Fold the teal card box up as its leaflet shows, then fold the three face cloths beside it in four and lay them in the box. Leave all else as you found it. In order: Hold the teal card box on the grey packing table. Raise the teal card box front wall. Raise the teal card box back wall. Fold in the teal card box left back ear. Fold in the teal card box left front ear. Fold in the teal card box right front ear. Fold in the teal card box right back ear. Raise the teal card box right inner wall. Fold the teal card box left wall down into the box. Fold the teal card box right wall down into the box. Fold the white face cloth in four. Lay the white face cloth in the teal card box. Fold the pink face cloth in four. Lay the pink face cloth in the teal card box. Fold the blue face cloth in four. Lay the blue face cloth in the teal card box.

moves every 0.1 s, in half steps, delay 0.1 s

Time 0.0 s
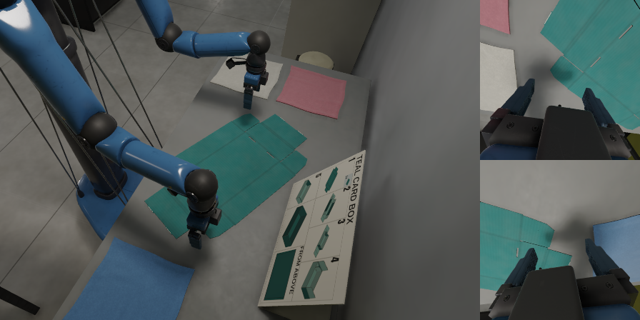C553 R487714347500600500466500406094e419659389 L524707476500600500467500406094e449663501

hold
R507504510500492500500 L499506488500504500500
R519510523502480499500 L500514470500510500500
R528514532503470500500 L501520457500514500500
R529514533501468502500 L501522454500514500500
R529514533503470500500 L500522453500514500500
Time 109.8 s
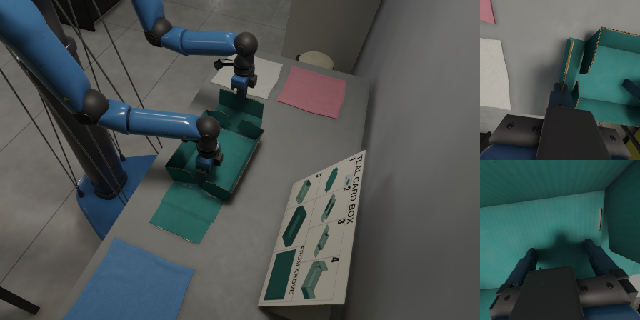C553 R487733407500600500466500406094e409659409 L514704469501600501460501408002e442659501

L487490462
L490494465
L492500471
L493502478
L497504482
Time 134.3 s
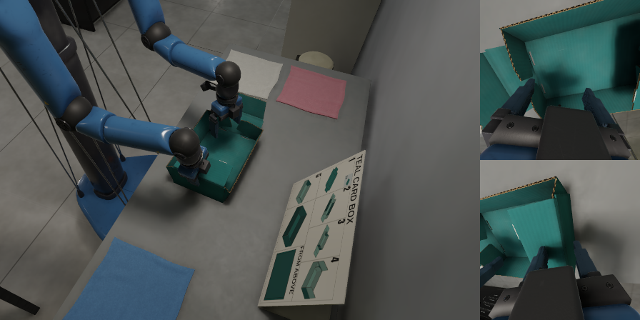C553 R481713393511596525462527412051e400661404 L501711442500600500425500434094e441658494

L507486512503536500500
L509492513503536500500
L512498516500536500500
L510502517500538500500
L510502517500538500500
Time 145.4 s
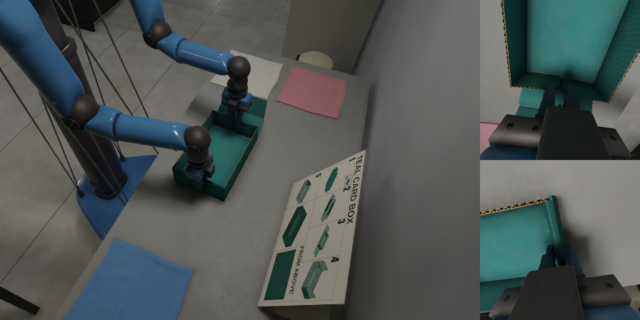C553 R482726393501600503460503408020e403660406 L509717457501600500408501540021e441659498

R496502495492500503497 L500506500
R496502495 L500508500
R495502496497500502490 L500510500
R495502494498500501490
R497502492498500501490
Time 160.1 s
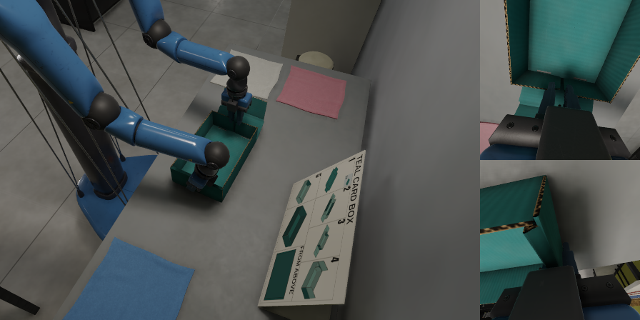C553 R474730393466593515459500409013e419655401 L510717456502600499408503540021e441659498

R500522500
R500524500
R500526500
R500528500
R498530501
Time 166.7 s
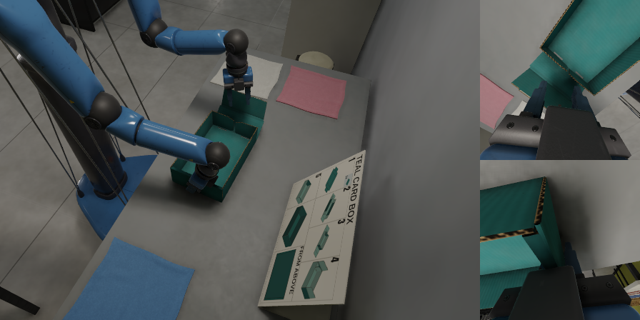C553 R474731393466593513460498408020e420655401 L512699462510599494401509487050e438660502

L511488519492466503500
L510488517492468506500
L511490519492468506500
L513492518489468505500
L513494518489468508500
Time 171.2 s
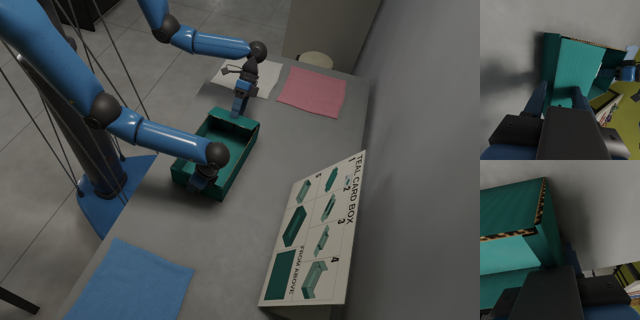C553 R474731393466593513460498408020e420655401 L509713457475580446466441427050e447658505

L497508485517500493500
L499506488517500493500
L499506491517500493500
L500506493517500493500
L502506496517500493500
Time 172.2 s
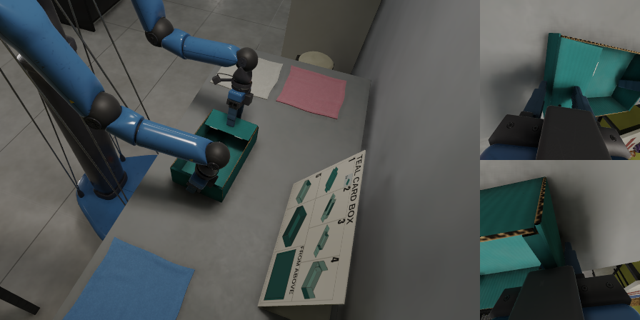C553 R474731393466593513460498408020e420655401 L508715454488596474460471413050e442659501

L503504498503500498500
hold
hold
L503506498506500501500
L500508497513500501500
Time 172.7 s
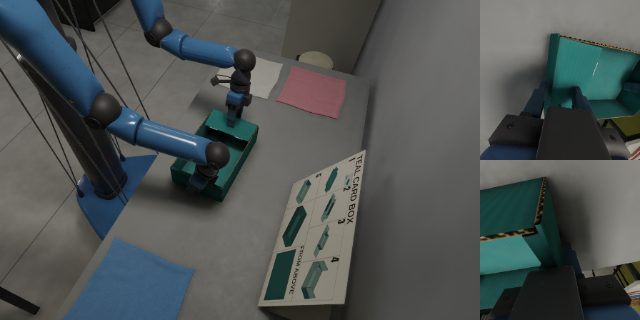C553 R474731393466593513460498408020e420655401 L507715453490597478459476412050e442659501

L499510496517500500500
L498512497518500501500
L498512497520500503500
L497512500520502503500
L496516498518502504500
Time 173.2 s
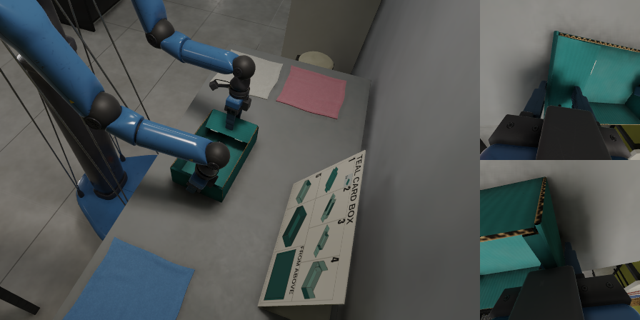C553 R474731393466593513460498408020e420655401 L507717453490599493459489409050e444658497

L494518499518502507500
L496518501514502509500
L497518502511500509500
L497516500508500507500
hold
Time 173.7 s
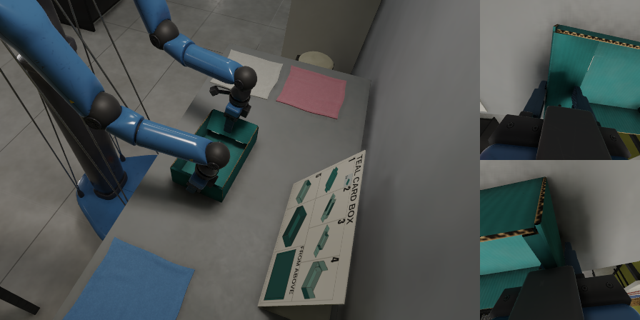C553 R474731393466593513460498408020e420655401 L505721454485599507458500409051e448656493

L500506497500500503497
L500506497498500501496
L500504497500502500509
hold
L501504494500500503500
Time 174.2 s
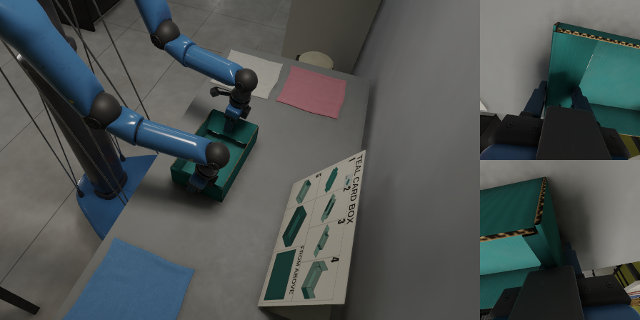C553 R474731393466593513460498408020e420655401 L505721454483598509458501409049e449656493

hold
hold
hold
hold
L502510499502500506500
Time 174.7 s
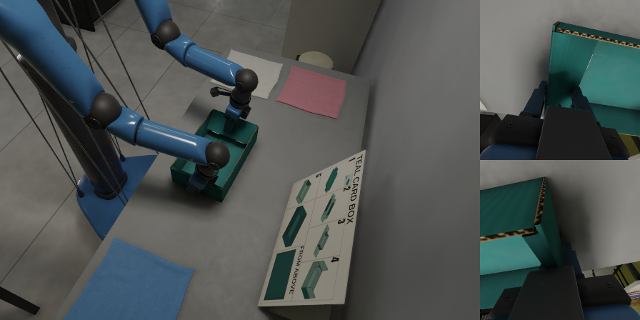C553 R474731393466593513460498408020e420655401 L505721454483598508458500409050e449656492

L500516503505500511494
L499520506507500512500
L500518507505500514491
L500516507505500514500
L500514507505500511485
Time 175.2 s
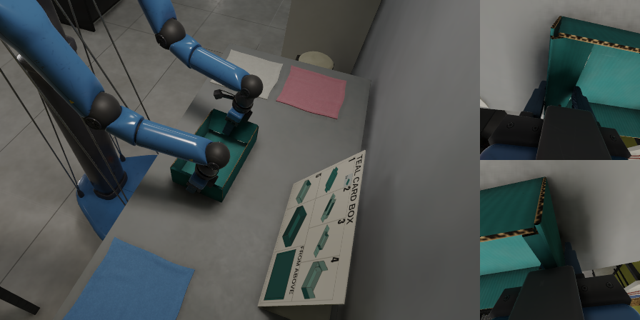C553 R474731393466593513460498408020e420655401 L504725455473595513458500409045e453654490

L499514506505502511500
L496516505504502509490
L499516506504500505490
L498518504
L498518501
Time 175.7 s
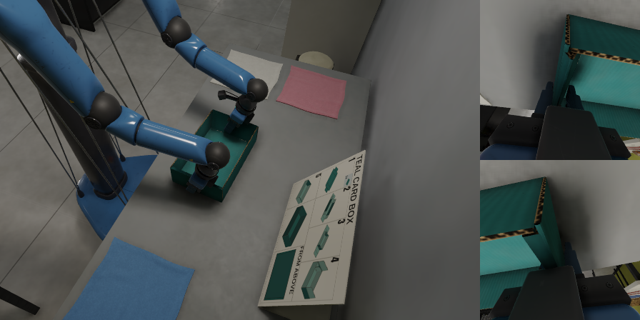C553 R474731393466593513460498408020e420655401 L504727457466593515458500409028e458651488

L498516501
hold
hold
hold
hold
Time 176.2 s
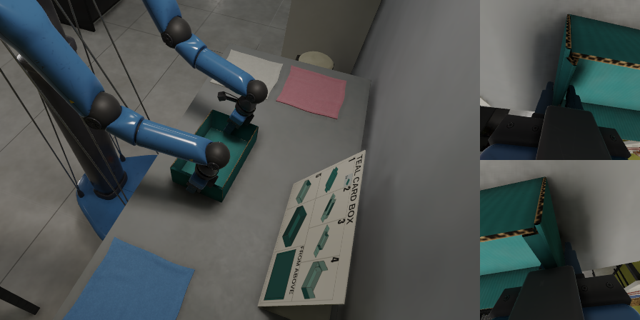C553 R474731393466593513460498408020e420655401 L504728458466593515458500409027e459651488

L501510502
L502512503501500502494
L504510505
L505510506503500500494
L505508506
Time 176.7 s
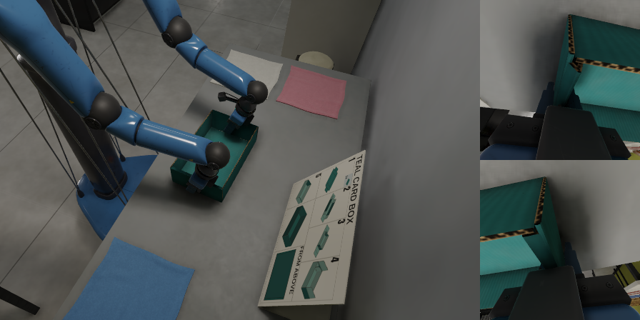C553 R474731393466593513460498408020e420655401 L504729458466593515458500409023e459651488

L504508505502500499494
hold
L502506503501500502494
hold
L501506502503500500494
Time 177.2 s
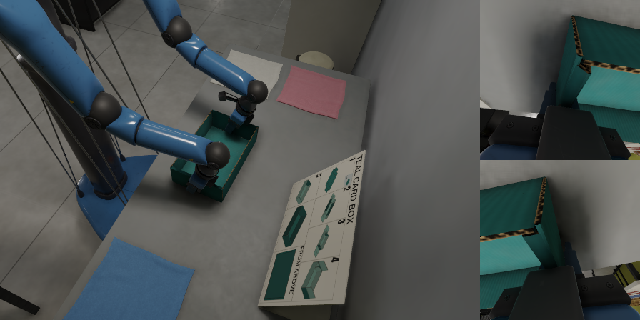C553 R474731393466593513460498408020e420655401 L504730459466593515458499409017e459651488

hold
hold
hold
L502506499501500502495
L502506499501500502504
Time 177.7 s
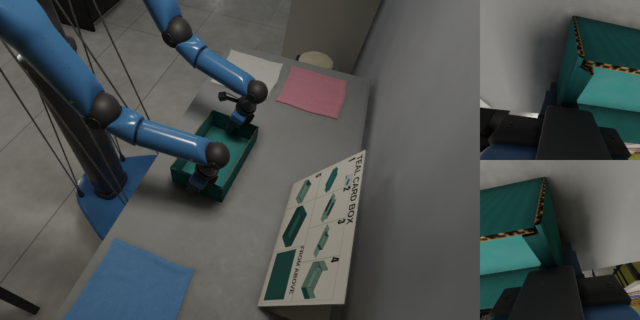C553 R474731393466593513460498408020e420655401 L504730459466593516458500409015e459651488

hold
hold
L502504499501500502504
hold
hold
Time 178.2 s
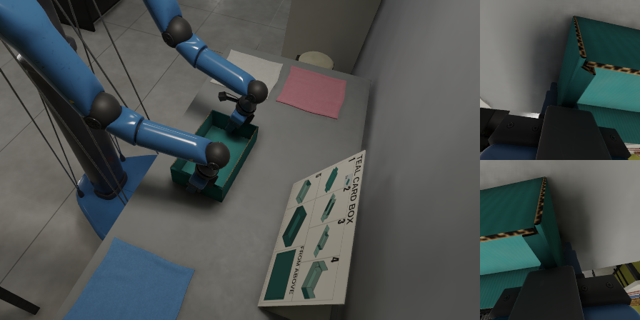C553 R474731393466593513460498408020e420655401 L504730459466593516458500409014e459651488

hold
hold
hold
L502504499501500502504
hold
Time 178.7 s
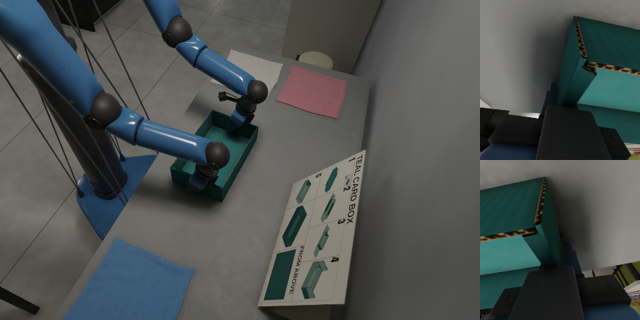C553 R474731393466593513460498408020e420655401 L504730459466593516458500409013e459651488

hold
hold
hold
L502506499503500500490
L502506499504500499500
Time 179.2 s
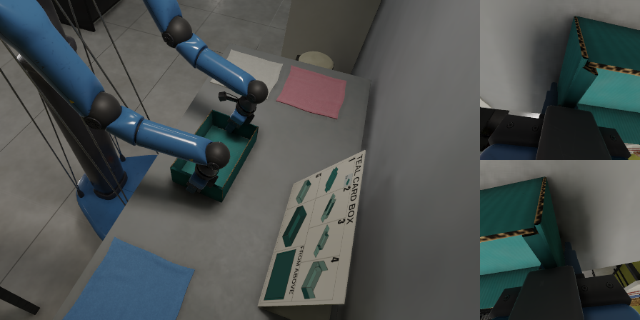C553 R474731393466593513460498408020e420655401 L504730459466593516458500409013e459651488

L503508500506502498500
L503510500506502498500
hold
L503512500
hold
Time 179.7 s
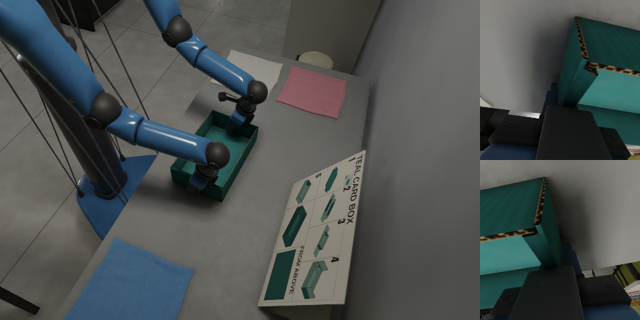C553 R474731393466593513460498408020e420655401 L504730459467593516458501409013e459650488

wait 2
L501512502506502498506
L501514502
L501516502
L501520502506502501500
L501524502
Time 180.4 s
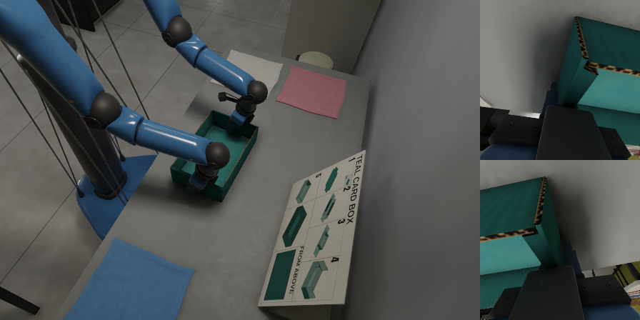C553 R474731393466593513460498408020e420655401 L504730459467593516458501409013e459650488

L498528501
L498532501
L498534501505502504500
L495534504508502507506
L495536504
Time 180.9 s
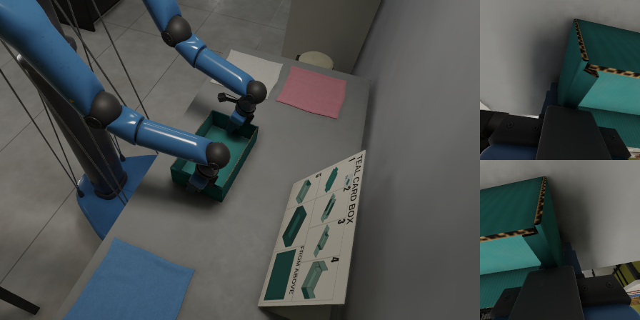C553 R474731393465593514460498408020e421654401 L505731459469594515458501409014e459650488

L492536503
L491536504508500511500
L491538504
L489538505
L489538505509500516500
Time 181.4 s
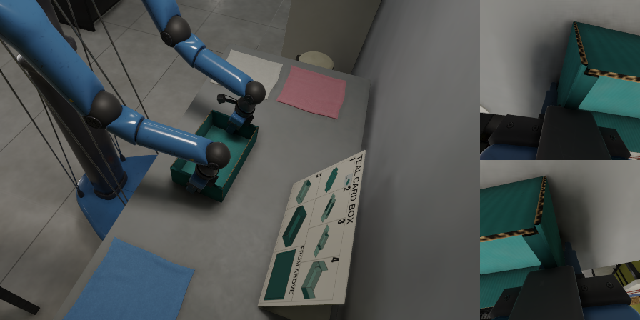C553 R474731393465593514460498408020e421654401 L505732459471595515458501409014e459651488

R509506496501500502500 L508506497501500502500
hold
L514504495501502502500
R506506501502500506500 L512504496
R503504500
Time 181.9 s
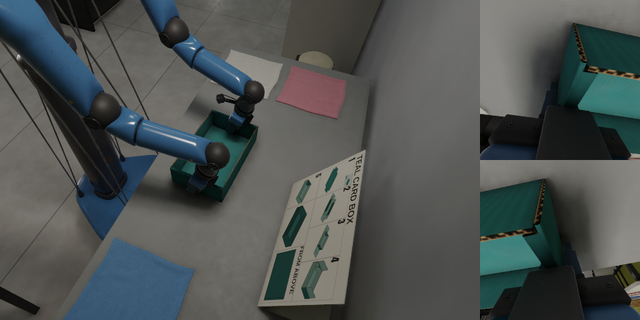C553 R475731392466593513460499408020e420655401 L506732459472595514458501409014e457652489

R498506501501500504522 L497506500504500505529
hold
R498504501502500503532 L496504501504498505538
R498502501 L496500501
R498498501501498504523 L497498502504500505540
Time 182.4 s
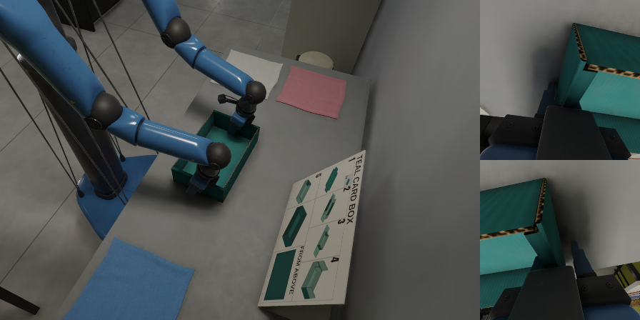C553 R475731392466593514460499409050e420655401 L507732458472595514458501409029e458652489

R500484500496500495500 L496484501500500500529
R502466503494502482500 L496466501495500494500
R501454504493502478500 L493456500493500488500
R500452503491502477506 L491454501492500486506
R501454502491502477500 L493454500492502486500
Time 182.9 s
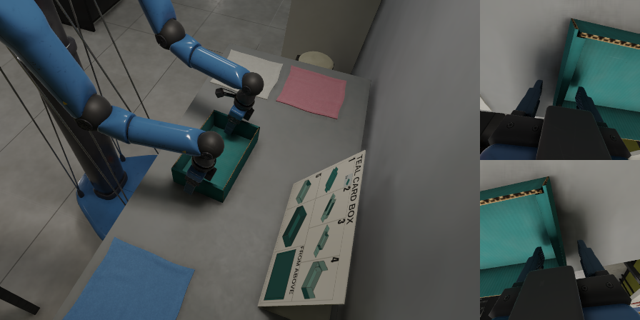C553 R476723393478597509459499409072e412658403 L506724458478597511458500409071e452655492

R502454503492502479500 L493454498495502486500
R502452506493502480500 L493456498495500486500
R500450507491500481500 L495456496494500485500
R499448508491500481500 L492454496492500486500
R497448510493500483500 L491456494492500486500
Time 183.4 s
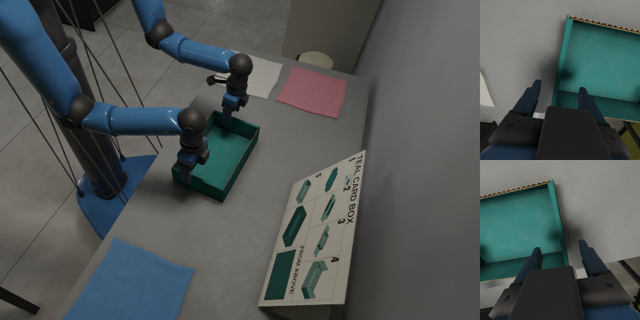C553 R476709394497600501458500409072e400661406 L504711458492600504457501409072e442659497

R498466507495500489500 L493472498495500489500
L497490500
hold
R503502500
hold
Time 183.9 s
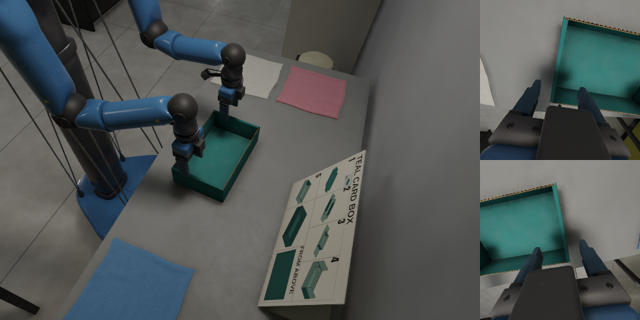C553 R476703395504600498458500409072e396662408 L503706457498600501458500409072e438660500

R500500500 B500504500
B500513500
B500524500
B500533500
B500542500
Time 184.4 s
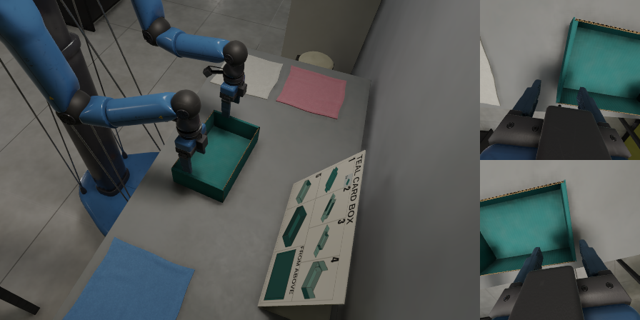C553 R478703401504600498458500409072e398661413 L505706463498600502458501409072e440660505

B500549500
R501500504500500500500 B500553499
B500554499
B500554499
B500552500
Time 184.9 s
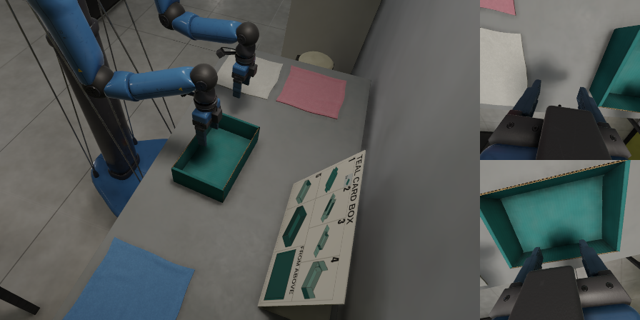C553 R488703429504600498457500410072e407661438 L515706490498600501457500410072e449660530

B500549500
B500543500
B500535500
B500525500
L498498494 B500515500
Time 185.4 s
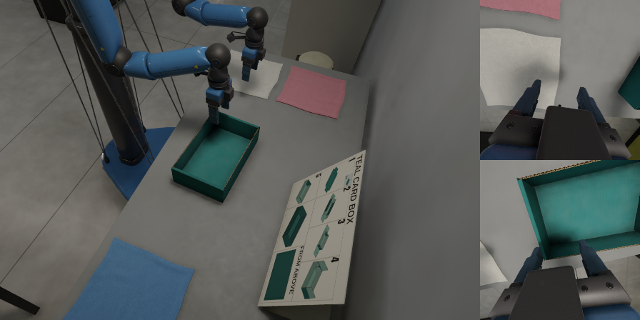C553 R496703451504600498457500410072e415661461 L523707513498600501457499410072e457660553

hold
hold
hold
hold
hold
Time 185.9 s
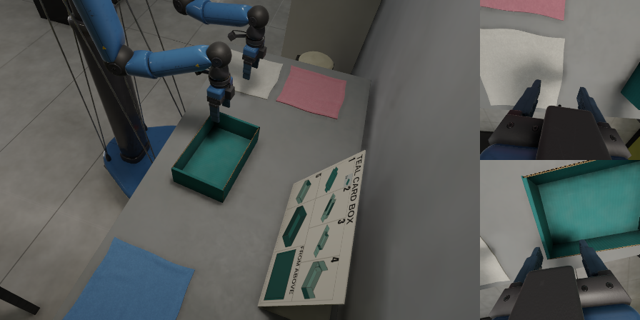C553 R496703452504600498457500410072e416661465 L524706514498600501457500410072e459660557

hold
hold
hold
hold
R505502521500484500500 L503500518500514500500
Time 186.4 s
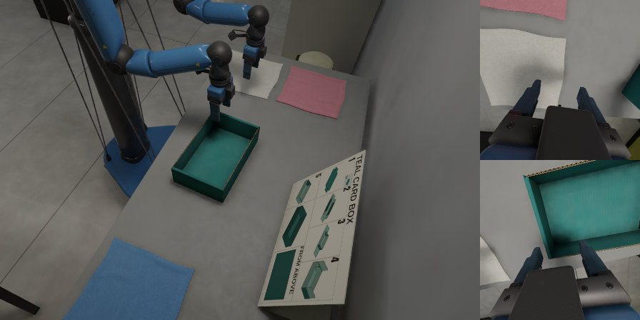C553 R496703453504600498457500410072e416661465 L524706514498600501457500410072e459660557

R510504545500470500500 L507500540500528500500
R515504554498464501500 L508500548500532500500
R515506554498464501500 L507500547499532498500
R514506552501464502500 L506500545500532500500
R512506551501464502500 L508500544500532500500
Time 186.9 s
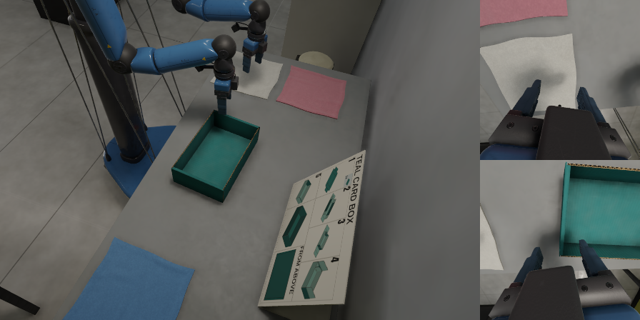C553 R500705465504600498485499401072e418661466 L526707525498600501436500424072e457661560

R514504549500464500500 L509500543500532500500
R512506551500464500500 L508500544500532500500
R513506552501464502500 L506500545500532500500
R514506552501464502500 L507502547500532500500
R514508552500466500500 L509506546502532499500
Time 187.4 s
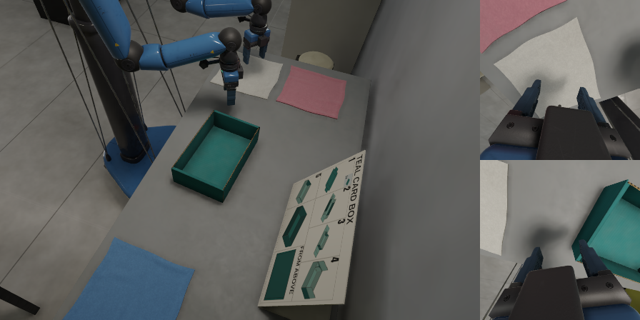C553 R503706479503600500520499402072e423660469 L528707537498600501415499447072e455661563

R514514549500466500500 L508512544500530497500
R514518549501464502500 L508518544499530498500
R512520551501464502500 L508520544500532500500
R513522552500464500500 L508522544500532500500
R514524552500464500500 L508524544500532500500
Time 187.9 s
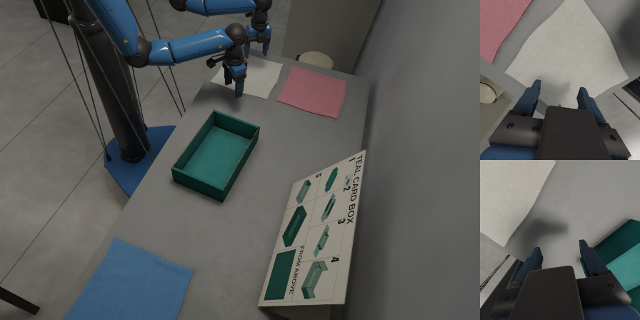C553 R507711493502600500551499414072e429659472 L530711549499600500403499475072e453661565

R514522549500464500500 L506524545502532499500
R512522551500464500500 L508522544502532499500
R512522551500464500500 L508522544500532500500
R514524549501466502500 L509524546499532498500
R514530549501466502500 L509530546499532498500
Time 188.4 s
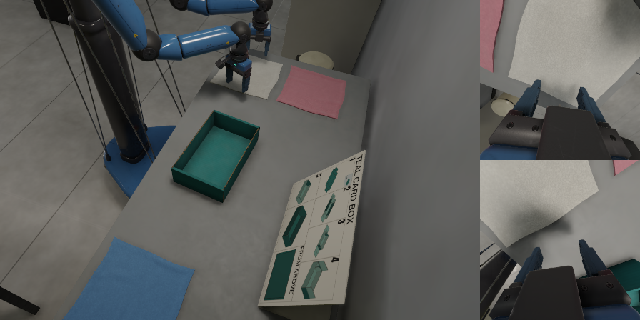C553 R511718507501600500578499437072e435656478 L533718562499600500400499505072e453661567

R514534552500464500500 L508536544500532500500
R514538552500464500500 L508540544502532499500
R513538548500468500500 L506538542502530499500
R507524527500480500500 L503524525500518500500
R502506509
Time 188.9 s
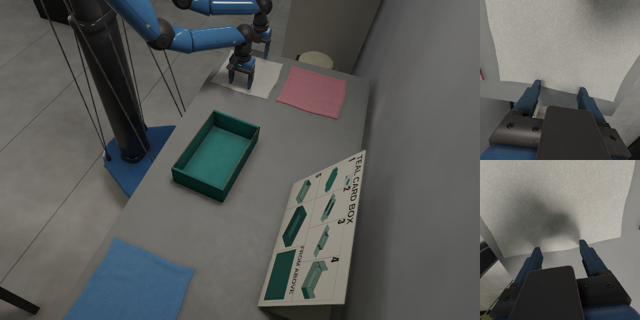C553 R515728520500600500593500464072e445651485 L535728573500600500406500534072e455661569

L500498500
hold
hold
hold
R501500502 L498500501
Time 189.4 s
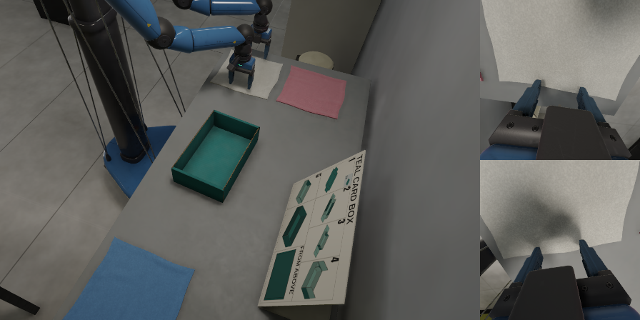C553 R515728520500600500594500465072e445650486 L535728573500600500406500534072e456661569

L497498502
hold
hold
hold
R494508499 L498510497
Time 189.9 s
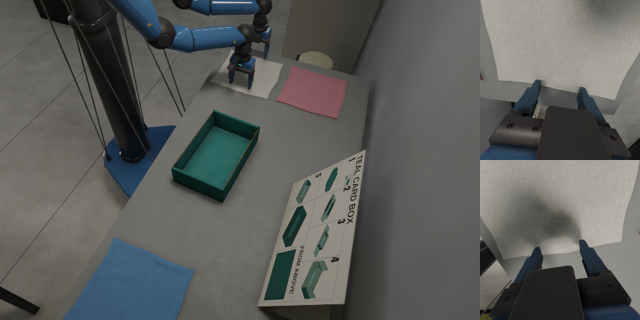C553 R515728520500600500594500465072e445650486 L534728574500600500406500534072e455661569

R492518499 L495522494502502499500
R494520499 L496524495
R497518500 L499518498
R500514500 L500512500
R500510500 L500510500
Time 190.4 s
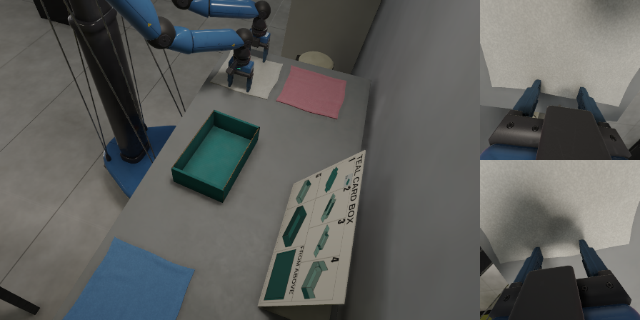C553 R514733520500600500594500465072e445650486 L534733573500600501406500535072e455661569

R500506500 L500506500
R500504500 L500504500
R500504500 L500506500
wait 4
R500506500
R500506500500498500490 L500506500498500501490
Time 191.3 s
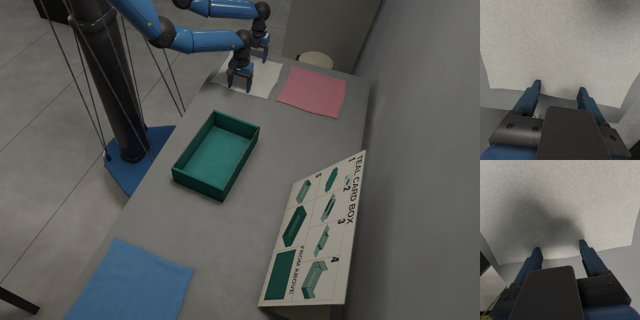C553 R514733520500600500594500465072e446650487 L534733573500600501406500535072e455661569

R500506500500498500490 L500506500498500501490
R500506500500500500490 L500506500500500500490
hold
hold
hold
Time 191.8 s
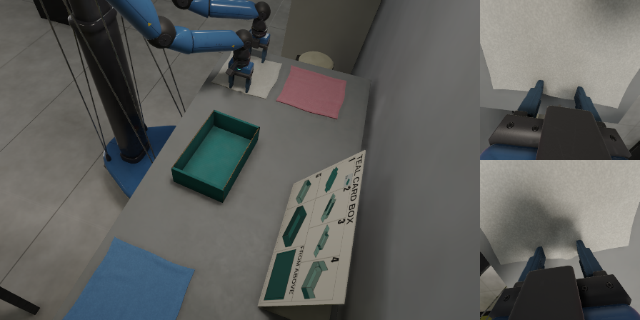C553 R514733520500600500594500466062e446650487 L534733573500600500406500535062e455661569

R499506498498500501490 L500506500500500500490
R499506498498500501490 L500506500500500500490
R499506498500500500490 L500506500500500500503
hold
R499506498500500500490
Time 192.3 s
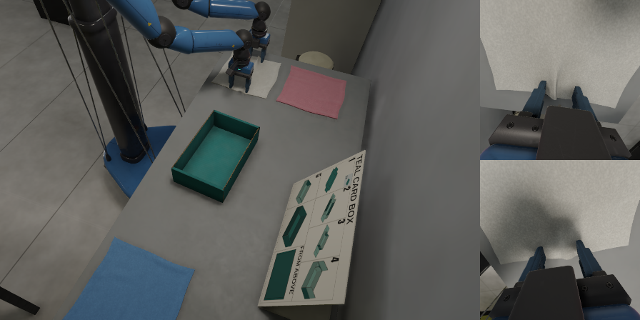C553 R514733520501600500594500466054e446650487 L534733573501600500406500535052e455661569

R499506498500500500503
R499506498498500501493 L500506500498500501490
L500506500498500501490
R500506500501500502490 L500506500500500500490
R500506500501500502490
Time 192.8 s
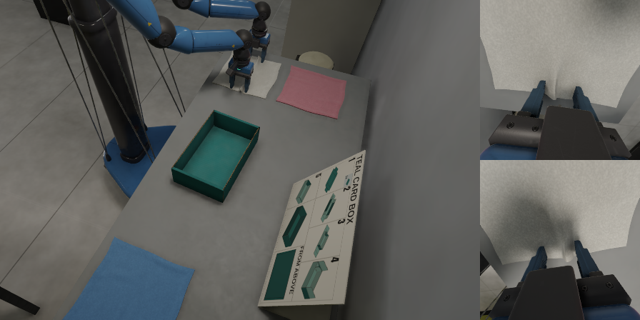C553 R514733520500600500594500466055e446650487 L534733573500600500406500535048e456661569

R499506498500500500490
R499506498500500500503
hold
R499506498498500501490 L498506501500500500490
R499506498498500501490 L498506501500500500490
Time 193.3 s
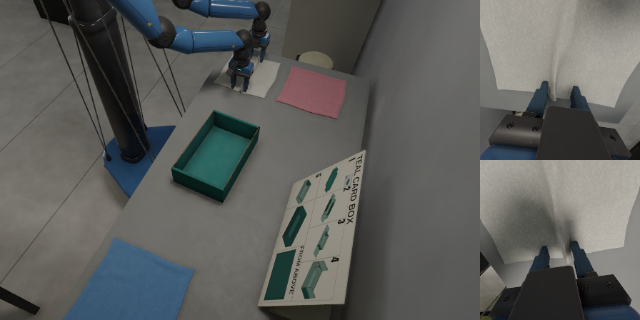C553 R514733520500600500594500466047e446650487 L534733573501600500406500535045e455661569

R499506498500500500490 L500506500500500500490
R499506498500500500490
R499506498498500501490
L500506500500500500503
hold
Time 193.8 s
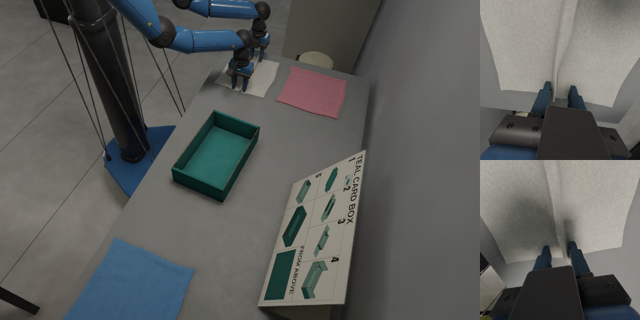C553 R514733520500600500594500466037e446650487 L534733573501600500406501535035e455661569

R499506498500500500490 L500506500498500501492
R497506500500500500490
R499506498501500502490 L498506501500500500490
L497506500500500500490
L497506500500500500490
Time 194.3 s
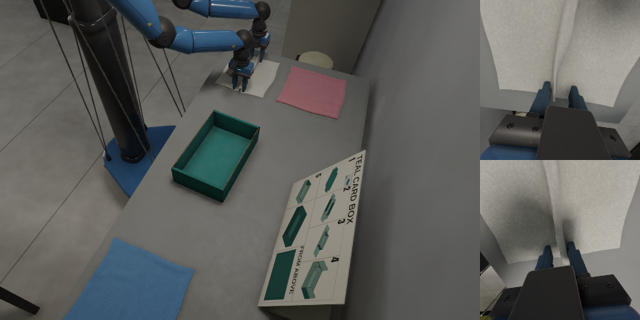C553 R514733520500600500594500466028e446650487 L534733573501600500406501535036e455661569

L500506500
L500506500500500500503
hold
R497506500498500501490 L498506501501500502490
R497506500498500501490
